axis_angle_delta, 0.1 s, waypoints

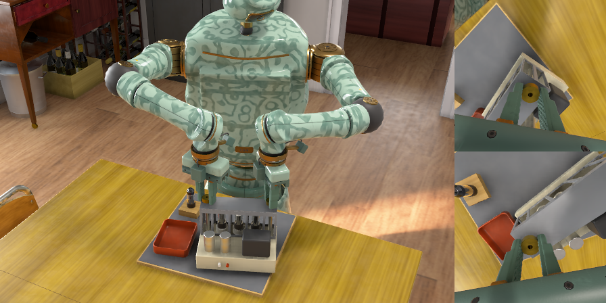R 575 -69 168, -1 0 -100, 42 91 0, 23. L 574 94 169, 0 0 -100, 93 37 0, 23. Base. Camera 1740 94 1042, -84 -8 -53, -9 100 0

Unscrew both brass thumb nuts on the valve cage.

right position: 0.1 0.0 0.0; rotation: -0.04 0.00 1.00 11.5; gripper: 3.3
left position: -0.1 0.0 -0.1; rotation: 0.00 0.05 1.00 11.0; gripper: 3.3
base: 0.0 0.0 0.0
